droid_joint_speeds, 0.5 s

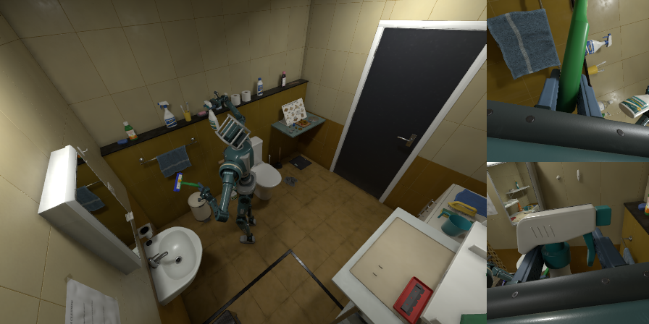R joints 125 80 -61 99 -42 64 -14, 350 -290 695, 57 82 -5, 82 -57 6, 63. L joints 0 66 -53 120 61 46 42, 383 178 170, 77 -57 30, -47 -18 87, 23. Torso joints 510. Base. Camera -289 1173 1374, 18 -73 -66, -98 -18 -7

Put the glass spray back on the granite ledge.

[0.08, 0.16, 0.04, 0.05, -0.65, 0.07, 0.29, 0.45, 0.00, 0.00, 0.00, 0.00, 0.00, 0.00, 0.00, 0.99, 0.000, 0.000, 0.000, 0.000]
